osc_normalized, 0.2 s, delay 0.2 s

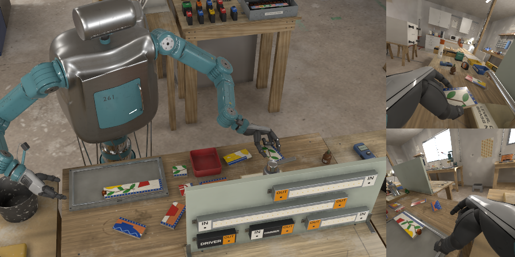R 360 -345 114, 7 76 -64, 100 -10 0, 50, tips 15 2 124, 15 91 126, 6 43 74. L 572 444 72, 82 -3 -57, -6 -100 -2, 32, tips 15 -15 124, 16 -79 125, 6 -45 63. Base. Camera 1553 -500 1381, -64 38 -67, 52 86 -1

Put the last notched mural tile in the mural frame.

[0.000, 0.000, 0.000, 0.000, 0.000, 0.000, -0.05, 0.000, 0.000, 0.000, 0.000, 0.000, 0.000, 0.000, 0.000, 0.000, -0.085, -0.280, 0.036, 0.004, 0.001, -0.192, 0.65, 0.000, 0.000, 0.000, 0.000, 0.000, 0.000, 0.000, 0.000, 0.000, 0.000, 0.000, 0.000]
